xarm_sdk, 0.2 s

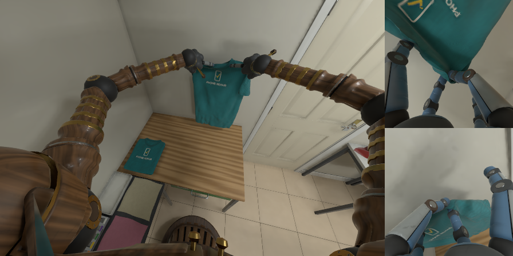R 1030 -194 1493, 90 -1 -45, -44 2 -90, 0, tips 0 -10 181, 115 0 177, 0 7 182, -116 0 177. L 1042 159 1491, 89 -1 -45, -45 3 -89, 0, tips 0 10 178, 116 0 177, 8 -8 180, -116 0 177. Base. Head 11 49. Camera 118 14 1877, 64 12 -76, 18 -98 0
right.set_servo_cartesian([1029.5, -194.1, 1492.6, -116.4, 1.0, -91.1])
right.set_gripper_position(0)
right.move_thumb(0.0, -10.2, 181.5)
right.move_index(115.4, 0.0, 176.7)
right.move_middle(0.0, 6.8, 182.2)
right.move_ring(-115.5, 0.0, 177.1)
left.set_servo_cartesian([1041.7, 159.1, 1491.0, -116.5, 1.2, -91.0])
left.set_gripper_position(0)
left.move_thumb(0.0, 9.6, 178.1)
left.move_index(115.6, -0.1, 177.0)
left.move_middle(7.7, -8.1, 179.8)
left.move_ring(-115.9, -0.1, 177.2)
base.move(0.0, 0.0, 0.0)
head.move(10.6, 49.0)

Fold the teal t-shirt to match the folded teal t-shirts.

right.set_servo_cartesian([1056.2, -194.0, 1485.5, -115.0, 1.3, -91.5])
right.set_gripper_position(2)
right.move_thumb(0.0, 14.7, 165.8)
right.move_index(115.1, 0.0, 176.8)
right.move_middle(-0.1, -27.6, 159.9)
right.move_ring(-115.4, 0.0, 177.0)
left.set_servo_cartesian([1069.4, 159.6, 1485.0, -115.1, 1.5, -90.9])
left.move_thumb(0.0, -7.6, 166.7)
left.move_index(116.0, -0.1, 176.2)
left.move_middle(-0.3, 21.3, 159.1)
left.move_ring(-116.1, -0.1, 177.2)
base.move(0.1, -0.1, 0.0)
